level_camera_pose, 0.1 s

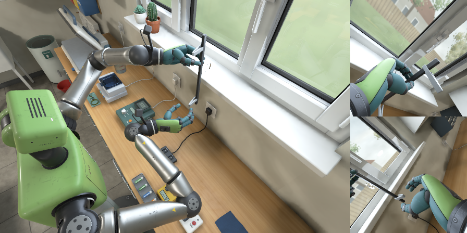R 38 556 494, 54 1 84, 84 0 -54, 44, tips 15 17 125, 24 76 125, 6 76 125, -10 40 66, -21 39 59. L 88 377 569, 83 13 -55, -55 1 -83, 10, tips 15 -34 124, 23 -59 125, 6 -59 126, -10 -43 56, -22 -42 51. Camera 981, 0 77 63, 100 0 0
R509639373554501584584500446044t500500500i500500500m500500500r500500500l500500500 L522594392583513445445501417010t500500500i500500500m500500500r500500500l500500500

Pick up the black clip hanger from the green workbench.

R510639374555501584584500445038t500504500i500498500m500497500r499500500l501500500 L522594392583513445445501417000t502477491i498510496m499514494l501501500
